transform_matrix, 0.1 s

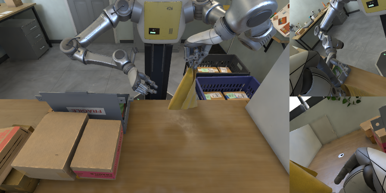R 564 -46 221, 14 87 -47, 99 -16 0, 9, tips 16 32 134, 17 69 136, 7 47 80, -11 43 71. L 615 91 384, 0 0 -100, 51 86 0, 0, tips 17 -44 135, 18 -56 136, 7 -48 68, -11 -46 60. Base. Camera 1099 -71 682, -72 -3 -69, -3 100 -1
right matrix: 0.073 0.988 0.138 0.564 0.461 -0.156 0.873 -0.046 0.884 0.000 -0.467 0.221; gripper: 0.009; thumb: 0.016 0.032 0.134; index: 0.017 0.069 0.136; middle: 0.007 0.047 0.080; ring: -0.011 0.043 0.071
left matrix: -0.859 0.511 -0.004 0.615 0.511 0.859 0.002 0.091 0.004 0.000 -1.000 0.384; gripper: 0.000; thumb: 0.017 -0.044 0.135; index: 0.018 -0.056 0.136; middle: 0.007 -0.048 0.068; ring: -0.011 -0.046 0.060
base: 0.000 0.000 0.000

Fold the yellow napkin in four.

right thumb: 0.015 0.033 0.134; index: 0.016 0.069 0.136; middle: 0.006 0.046 0.080
left matrix: -0.817 0.577 -0.005 0.615 0.577 0.817 0.003 0.093 0.005 -0.001 -1.000 0.384; thumb: 0.020 -0.063 0.128; index: 0.021 -0.039 0.129; ring: -0.011 -0.045 0.061
